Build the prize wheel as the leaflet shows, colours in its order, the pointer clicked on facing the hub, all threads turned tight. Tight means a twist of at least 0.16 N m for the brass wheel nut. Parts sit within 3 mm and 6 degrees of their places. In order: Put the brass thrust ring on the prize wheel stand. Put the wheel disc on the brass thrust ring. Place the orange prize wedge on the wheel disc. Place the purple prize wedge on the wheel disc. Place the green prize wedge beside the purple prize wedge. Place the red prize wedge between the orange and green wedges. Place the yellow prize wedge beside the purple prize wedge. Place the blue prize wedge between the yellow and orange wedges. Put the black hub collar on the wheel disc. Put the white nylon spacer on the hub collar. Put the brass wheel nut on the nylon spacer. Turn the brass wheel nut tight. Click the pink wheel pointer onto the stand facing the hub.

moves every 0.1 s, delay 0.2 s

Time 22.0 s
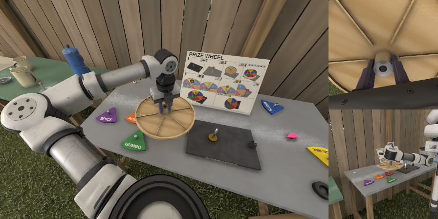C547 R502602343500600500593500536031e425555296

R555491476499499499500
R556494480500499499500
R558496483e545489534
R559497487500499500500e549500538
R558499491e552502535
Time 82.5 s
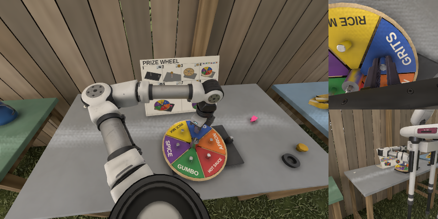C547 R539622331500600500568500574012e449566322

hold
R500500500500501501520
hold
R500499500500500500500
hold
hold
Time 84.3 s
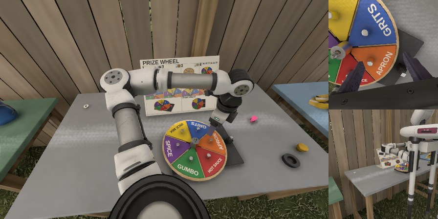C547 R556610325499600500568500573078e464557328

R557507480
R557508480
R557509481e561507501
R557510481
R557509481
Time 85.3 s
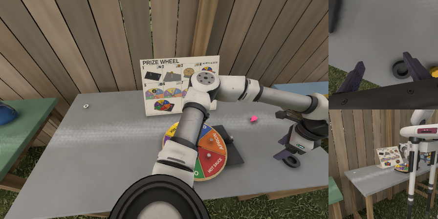C547 R619618304498600499569501573078e531559329

R528505491
R514503497
hold
R500500500
hold
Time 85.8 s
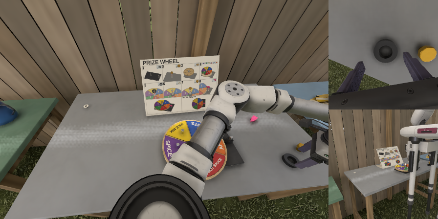C547 R636621298499600500569501573078e549562320

R500501500500500500496
R501506502
R501513503
R501521504
R501524504500500499500
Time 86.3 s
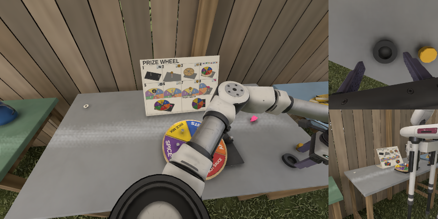C547 R636623299499600500569501573078e549563320

R500520502
R500512501500500500471
R500505500
R500502499
R500502500
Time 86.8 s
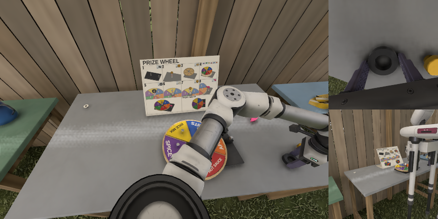C547 R636632300499600500569500573057e549568321

R500502500
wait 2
R498493500
R494484501
R480477503
R465475505
R453478507
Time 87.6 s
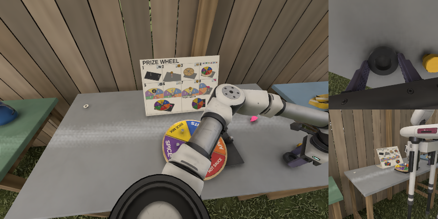C547 R634628300500600500569500573056e548566321

R446482507
R443485507
R442485507
R442486508499500501500
R442485508e443495508
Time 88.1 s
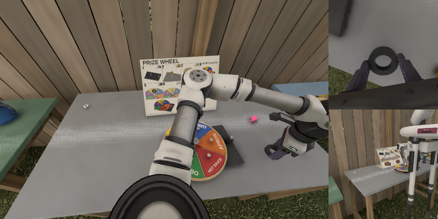C547 R607618304500600501569499573056e525558331

R442485508
R442485508
R442485508
R442485508
R442485508499500500500
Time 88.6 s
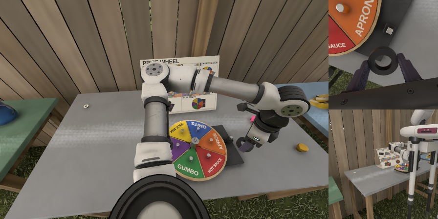C547 R576610308500600500569500573056e493555334

R442486508
R442488508
R444491508e443511474
R453501507e453516476
R465512505
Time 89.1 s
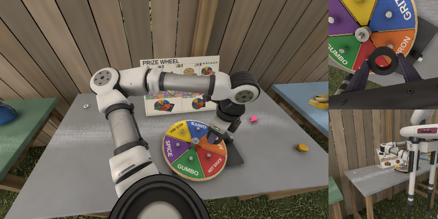C547 R545603312500600500569500573056e459555326

R481518503
R493518501
R499512500
R500506500
hold
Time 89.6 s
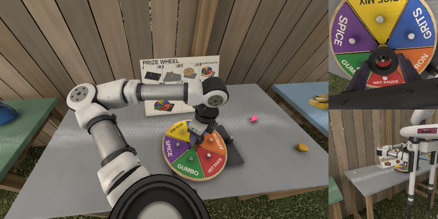C547 R532610314500600500569501573056e443563317

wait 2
R500501500
R500504500
R499505500
R499505500
R499506500
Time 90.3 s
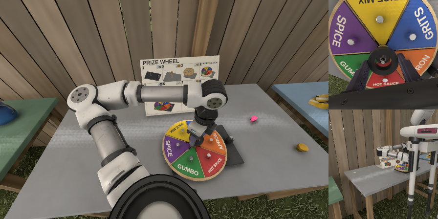C547 R532612314500600500569501573056e443564317

R500506500
R500505500
R500505500
R500506500
R500506500
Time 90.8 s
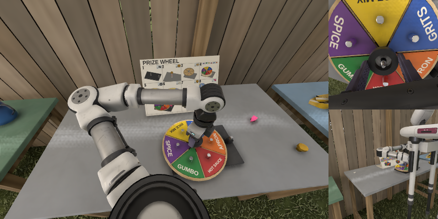C547 R532614314500600500569501573056e442565317

R500506500
R500506500
R500505500
R500505500
R500506500
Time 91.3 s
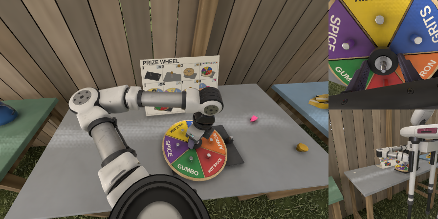C547 R532618314500600500569501573056e442567317

R500506500
R500505500
R500505500
R500505500
R500503500
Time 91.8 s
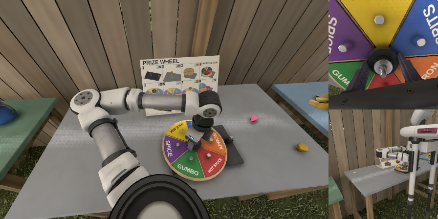C547 R532621314500600500569501573056e442569317

hold
hold
R500501500500500500515
hold
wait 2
R500500500
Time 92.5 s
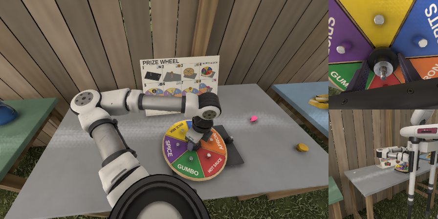C547 R532622314500600500569500573062e442569317

hold
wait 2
R500490500
R500478500
R498465502
R493459505500500500476
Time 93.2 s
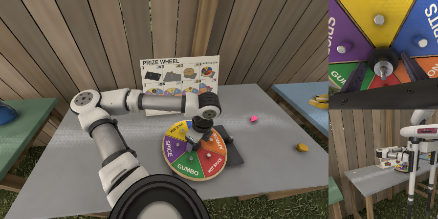C547 R532620314500600500569500573071e442568317

R480468513500498500500
R467484521500497501500e471486471
R457497527501496501500e467492464
R452504530501496501500
R450507530501495501500e471507464
